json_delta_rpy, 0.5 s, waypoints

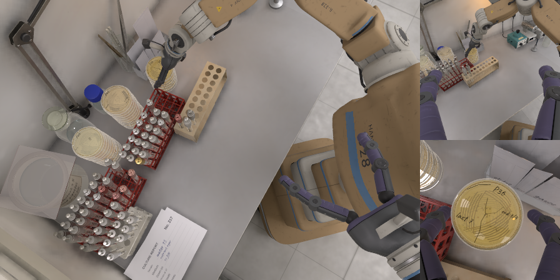R 560 -499 90, 43 -17 -89, -37 -93 0, 103, tips 0 -60 146, 0 59 146. L 297 -53 467, 23 -88 -41, -97 -25 -1, 126, tips 0 75 146, 0 -74 147. Camera 482 -27 905, -3 -23 -97, -97 24 -3

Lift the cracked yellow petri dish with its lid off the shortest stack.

{"right": {"position": {"x": -0.6, "y": 1.1, "z": 2.0}, "rotation": {"roll": 0.0, "pitch": -0.1, "yaw": -0.1}, "grip": 0.80, "thumb": {"thumb_x": 0.0, "thumb_y": 2.9, "thumb_z": 0.0}, "index": {"index_x": 0.0, "index_y": -5.2, "index_z": -0.1}}, "left": {"position": {"x": -0.2, "y": -0.1, "z": 0.1}, "rotation": {"roll": -0.1, "pitch": -0.1, "yaw": 0.0}}}
